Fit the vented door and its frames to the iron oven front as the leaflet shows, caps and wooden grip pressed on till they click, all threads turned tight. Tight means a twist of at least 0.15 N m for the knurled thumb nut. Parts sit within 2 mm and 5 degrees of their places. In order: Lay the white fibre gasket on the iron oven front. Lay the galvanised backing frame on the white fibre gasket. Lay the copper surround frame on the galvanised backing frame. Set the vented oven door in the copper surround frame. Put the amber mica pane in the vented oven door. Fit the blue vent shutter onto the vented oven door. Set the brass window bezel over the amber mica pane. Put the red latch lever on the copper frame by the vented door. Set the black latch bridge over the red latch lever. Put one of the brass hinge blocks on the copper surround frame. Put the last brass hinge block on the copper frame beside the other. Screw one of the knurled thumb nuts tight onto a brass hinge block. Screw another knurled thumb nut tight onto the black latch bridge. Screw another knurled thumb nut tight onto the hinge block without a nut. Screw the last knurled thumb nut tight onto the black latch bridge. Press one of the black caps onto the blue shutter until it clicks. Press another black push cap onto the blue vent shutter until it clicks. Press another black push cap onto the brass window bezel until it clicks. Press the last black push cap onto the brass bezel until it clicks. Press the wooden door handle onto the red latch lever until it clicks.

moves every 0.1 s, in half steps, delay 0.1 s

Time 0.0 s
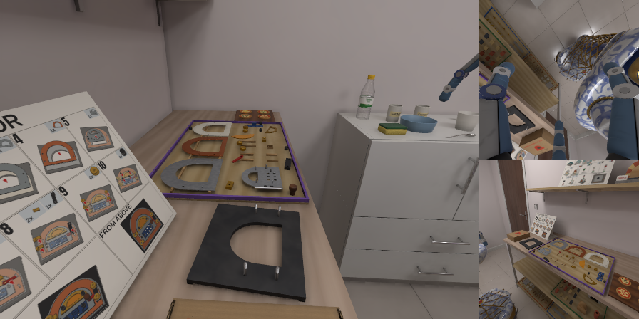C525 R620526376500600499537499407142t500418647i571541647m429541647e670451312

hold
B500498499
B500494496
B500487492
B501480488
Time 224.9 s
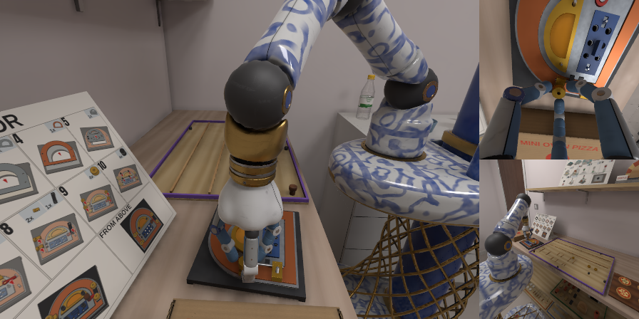C525 R503578323500600500597500474027t500478647i519511647m481511647e541478386

R500500500504376499500
R498500500504380499500t500503500i497498500m502499500
R498500500504398499500t500506500i495497500m507496500
R500500500502424500500m509495500
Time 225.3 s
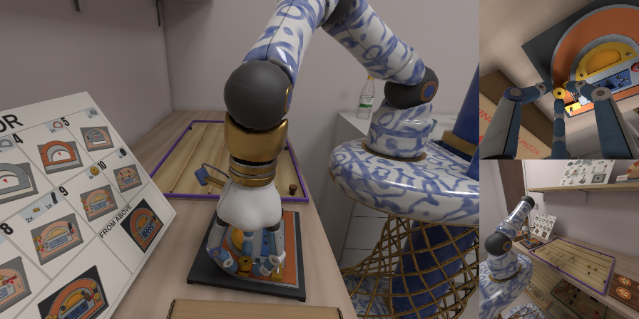C525 R502578323500600501584500554023t500481647i517510647m483510647e537481389

R500500500500456500500t500506500i495497500m504497500
R500500502t500502499i498499499m502499499
Rt500505497i493495496m507497496
Rt500509495i488492493m513494493
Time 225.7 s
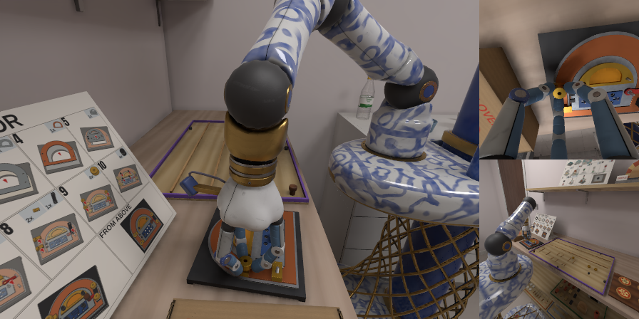C525 R502578323499600500572500569017t500483647i514509647m485508647e536482391

R500500500500504500500t500510495i488492493m514494493
R500498500500522500500t500508497i490494495m511495495
R500498500500548500500m511496495
R500498502498582500500
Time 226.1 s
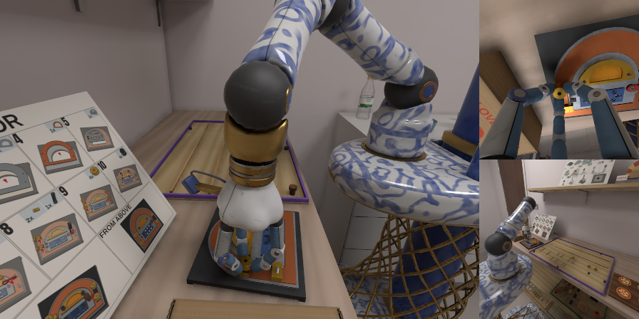C525 R502579323500600500582500557016t500484647i514508647m486508647e537481389

R500498502496608501500
R500498502496622501500t500509496i488494494m511494494
R502498502496624501500t500510495i487494493m513493493
R502498502496624501500t500511494i485493492m514492492
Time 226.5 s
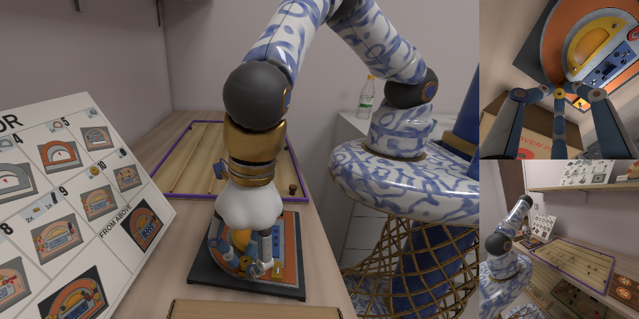C525 R502579323500600500598500479016t500484647i514507647m486508647e541478386

R502498500496626501500
R502498500496626501500
R502498500496624501500t500511495
R502496500498622500500
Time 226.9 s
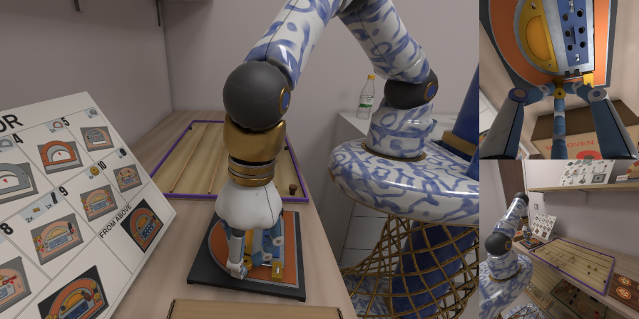C525 R502579323500600500544500410015t500484646i514507647m486508647e545475381

R502496500498622500500
R502498500496624501500
R502498500496624501500
R502496500496624501500
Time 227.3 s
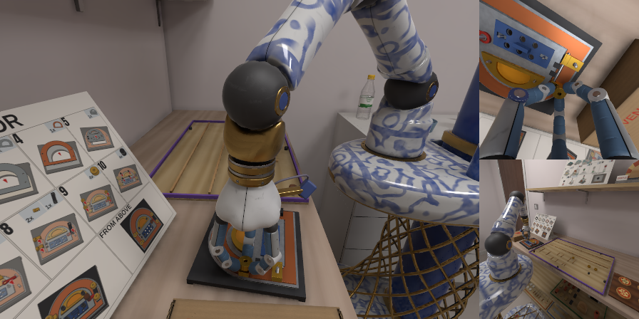C525 R502579323500600500458500409015t500484646i514507647m486508647e550474376

R502496500498624500500
R502496500498626500500
R502498500498624500500
R502496500496624503500t500510495i485494492m514491491
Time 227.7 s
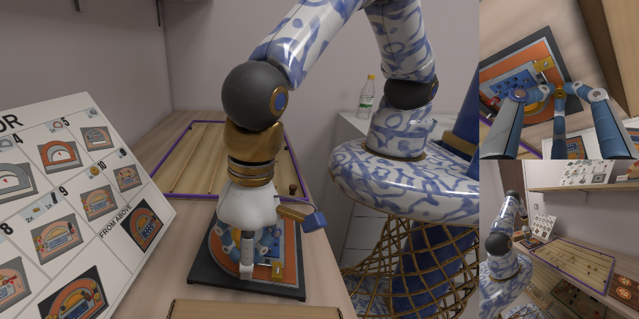C525 R502579323500600501403501476015t500485646i514508647m486509647e554473371

R502496500496624503500
R502498502498626500500
R502498502498624500500
R502496502498624500500
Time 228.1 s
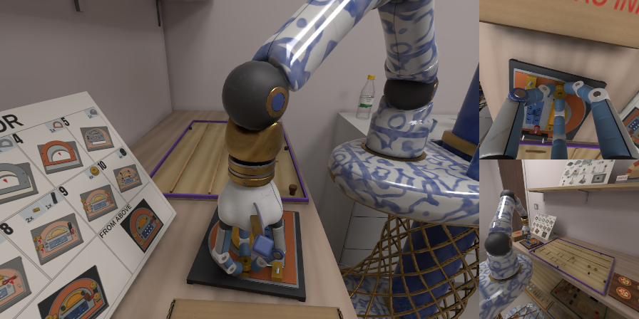C525 R502579323500600500420500560015t500485646i514508647m487508646e559473366

R502496502498624500500
R502498502498624500500
R502496502498624500500
R505496503500624500500
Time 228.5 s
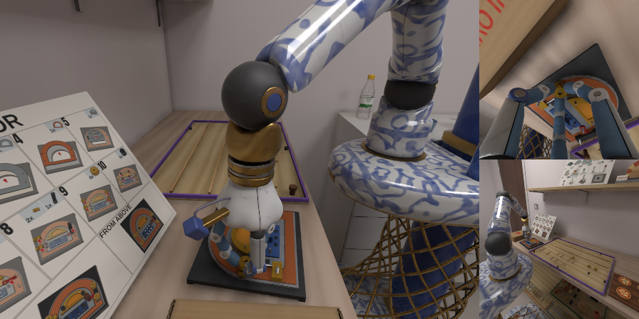C525 R502579322500600500486500599015t500485646i515508647m487508646e562474362

R505498503500622500500t500508497i487495494m510494495
R505498503500604500500t500503499i495498498m504498499
R505498503500576500500t500500499i500501500m499501500
R505498503500542500500t500500499i501502500m499502500
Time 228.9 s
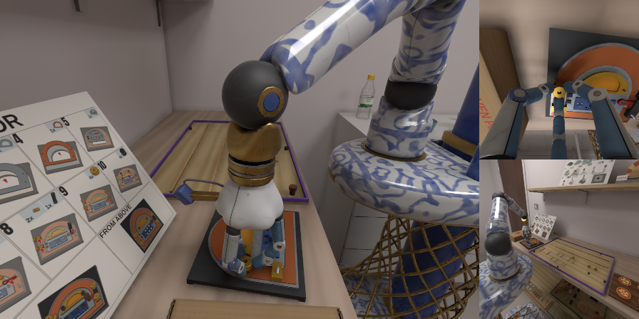C525 R502578322500600500564500577018t500482647i516507647m487507646e567476357

R503498504500516500500t500500499i501502500m498502500
Rt500500499i501502499m497502500
R500500502t500499499i502502499m496502500
Ri502502500
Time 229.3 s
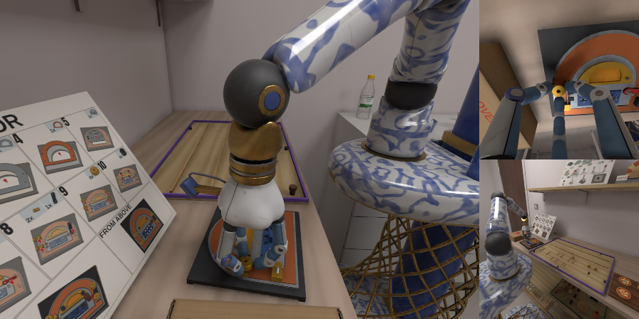C525 R502578323500600500570500572023t500480647i518510647m484509646e567476356

R500500502502482500500t500500499
R500500502502456500500
R500500500500424500500
R500500500500400500500
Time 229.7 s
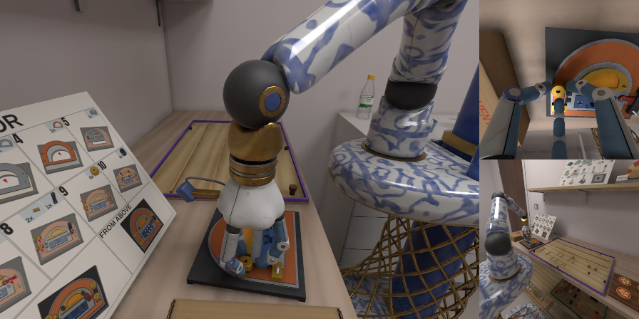C525 R502579323500600500546500589026t500479646i519511647m483510646e566475358

R500498500502386500500
R500498500502384500500t500500501
R500498500502380500500t500499501
R498500500502382500500m499500501
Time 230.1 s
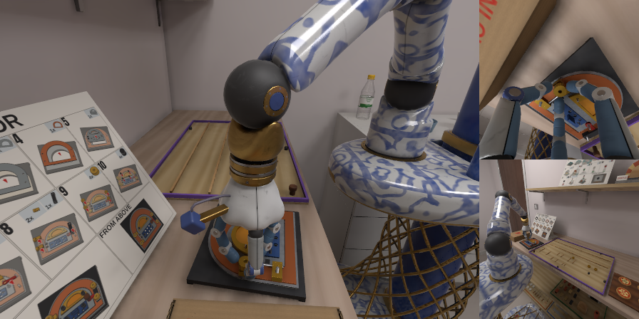C525 R502578323500600500466500594026t500479646i519511647m482510646e562474363

R500500500502382500500
R500498500502382500500m499500500
R500498500502382500500
R498500500504382499500
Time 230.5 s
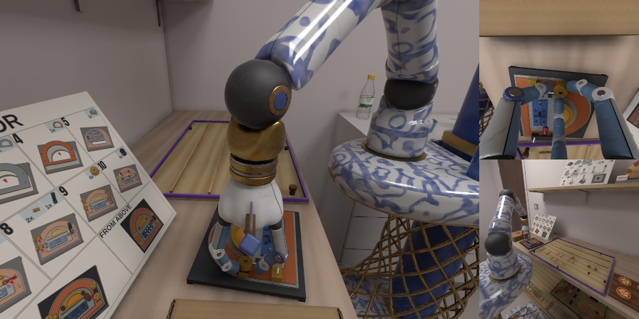C525 R503578323499600500407499536027t500479647i519511647m482510647e557472368

R498500500504384497500i499500500
R500500500502382498500
R500500500502382500500
R500500500502382500500
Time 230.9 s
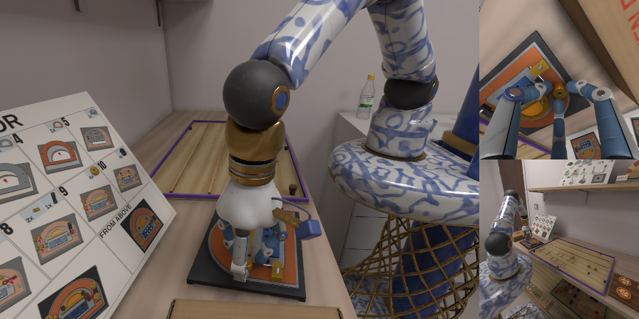C525 R502578323500600500411500454026t500479647i518511647m481510646e553473373

R500500500504382499500
R498500500504382499500
R500498500504382499500
R500498500502382500500
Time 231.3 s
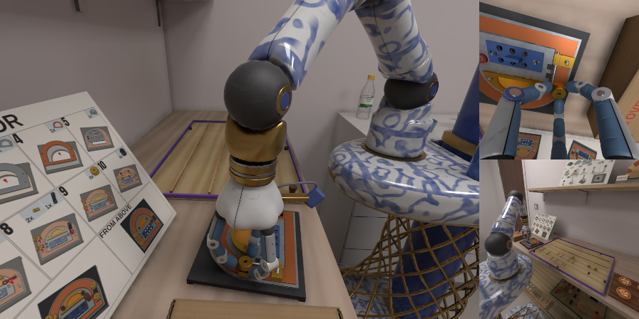C525 R502578323500600501476500403026t500479647i518511647m481510646e549474377

R500500502502384500500
R498500502504382499500
R500500500504382499500
R500500500504382499500t500502500i498498500m501500500
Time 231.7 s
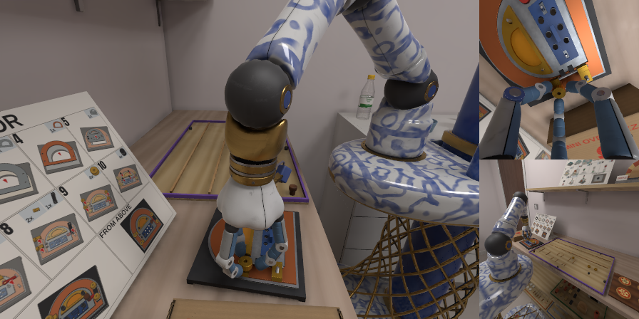C525 R502578323500600500556500417026t500479647i518511647m481510646e544475382

R500500500504400499500t500507500i495497500m506497500
R500500500502426500500t500505500m509495500
R500500500502458500500t500505500i495497500m504498500
R500500500500482500500t500503499i497498499m502499499
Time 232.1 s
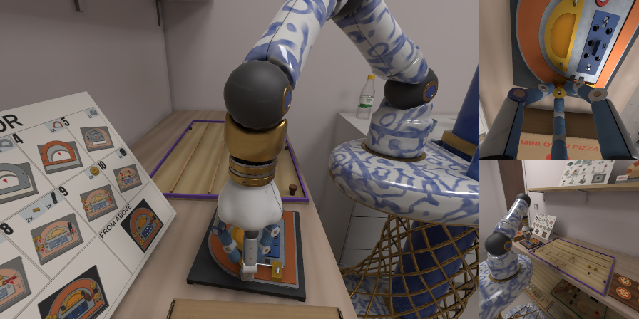C525 R502578323500600500591501459018t500483647i515509648m485508648e542477385

Rt500511494i487492492m513494492
Rt500518490i478487485m522488486
R500500500500502500500t500516492i481488487m520490488
R502498500500520500500t500514493i482488488m519491489
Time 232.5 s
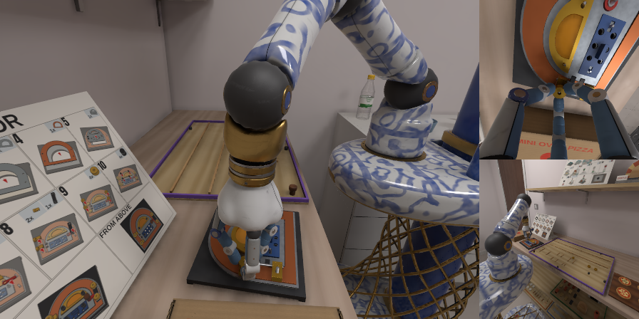C525 R502579323500600500592500461015t500485646i513509646m486507646e541477385

R502498502500544500500
R502498502498574500500
R502498502496598501500t500517491i479487486m521490487
R502498502496614501500t500519490i477486484m523489485
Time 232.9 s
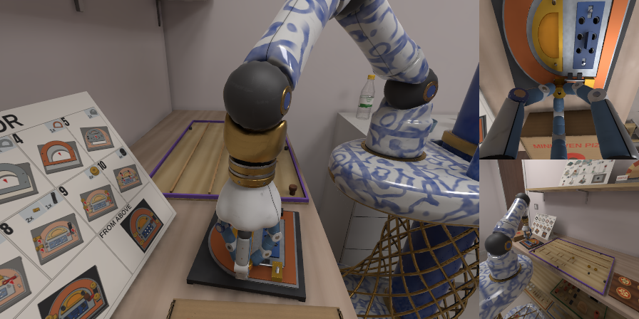C525 R502579323500600500563500423015t500485646i513508646m486507646e544476382

R502498502496618501500t500520489i475484482m526487483
R502496500496620501500
R504496499496618501500
R504498499498618500500m526488483
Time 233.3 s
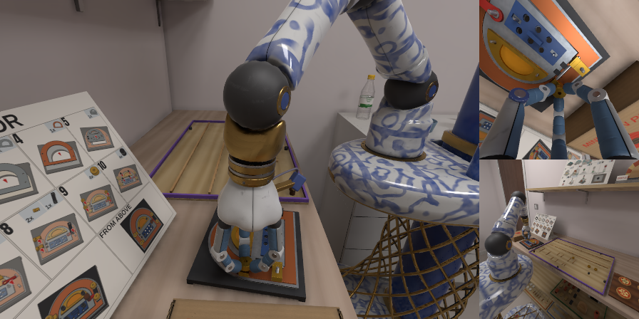C525 R502579323499600500485500401014t500485646i514508646m487507646e548474378

R504496499498618500500
R504496499496618501500
R504496499496618501500
R504496499496606501500
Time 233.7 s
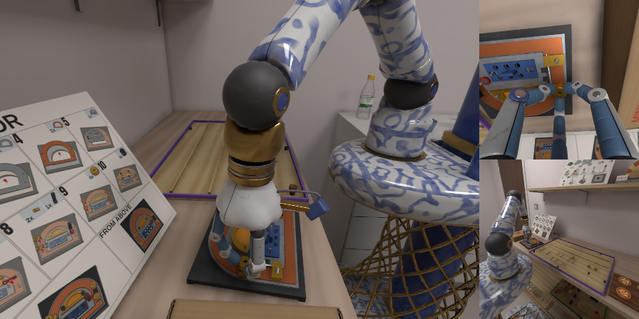C525 R502579323500600501416500445014t500486646i515507647m488509646e552473373

R504496499498588500500i473486481m524485483
R504496497498570500500
R502496498498554500500
R502496498498546500500
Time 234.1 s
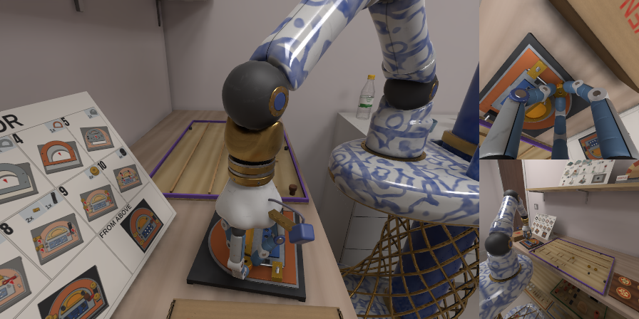C525 R502579323500600500400500495014t500486646i516507647m489509646e555473370

R502496498498544500500i471487480m522484483
R502496498500544500500
R502496498500544500500
R502496498498544502500
